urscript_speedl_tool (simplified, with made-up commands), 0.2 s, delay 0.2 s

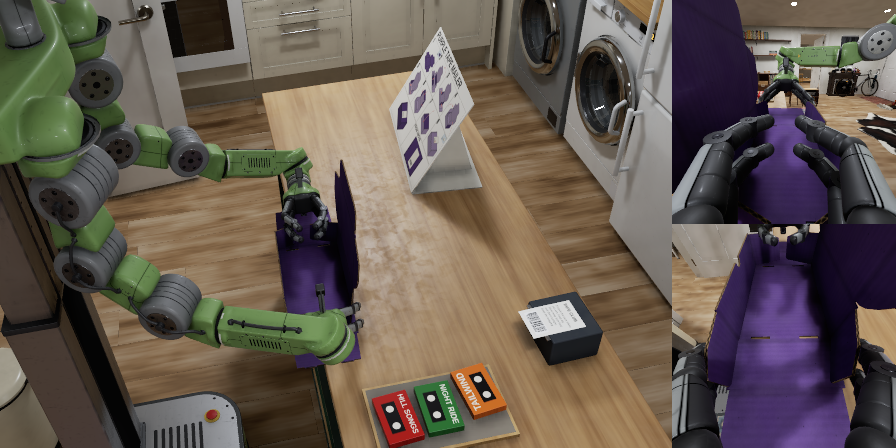R -97 1206 1069, -11 64 76, 99 -1 15, 126, tips 18 -84 141, 18 82 142, -18 83 141, -18 -83 141. L -129 1153 1302, 16 7 -98, -99 2 -16, 22, tips 19 19 146, 18 -19 147, -18 -19 146, -18 19 147. Base. Camera 2112, -4 66 75, 100 5 0

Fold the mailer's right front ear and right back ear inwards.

right: speedl(in_tool([0.002, 0.001, -0.008, 0.00, 0.00, 0.00]), a=5)
right: rq_move(0)
right: set_thumb([0.000, -0.047, -0.031])
right: set_index([0.000, -0.023, 0.008])
right: set_middle([0.000, -0.028, 0.012])
right: set_ring([0.000, 0.018, 0.011])
left: speedl(in_tool([0.000, 0.000, 0.000, 0.00, 0.00, 0.00]), a=5)
left: rq_move(210)
left: set_thumb([0.000, 0.000, 0.000])
left: set_index([0.000, 0.000, 0.000])
left: set_middle([0.000, 0.000, 0.000])
left: set_ring([0.000, 0.000, 0.000])
set_base([0.000, 0.000, 0.00])
